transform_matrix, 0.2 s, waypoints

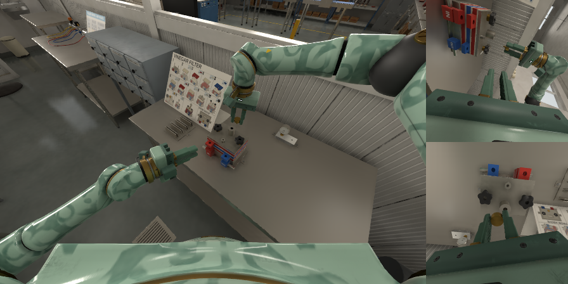R 521 -94 212, -1 -1 -100, 36 93 -1, 23. L 374 64 212, 56 -81 -18, 18 -9 98, 13. Base. Head 0 52. Camera 117 1 592, 61 0 -79, 0 -100 0
right matrix: -0.933 0.359 -0.006 0.521 0.359 0.933 -0.008 -0.094 0.003 -0.009 -1.000 0.212; gripper: 0.023
left matrix: 0.808 0.182 0.560 0.374 0.581 -0.093 -0.809 0.064 -0.095 0.979 -0.181 0.212; gripper: 0.013
base: 0.000 0.000 0.000
head: -0.001 0.909

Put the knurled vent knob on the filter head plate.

right matrix: -0.998 0.056 -0.005 0.515 0.056 0.998 -0.001 -0.056 0.005 -0.002 -1.000 0.191; gripper: 0.000
left matrix: 0.809 0.182 0.559 0.374 0.581 -0.093 -0.809 0.063 -0.095 0.979 -0.181 0.212
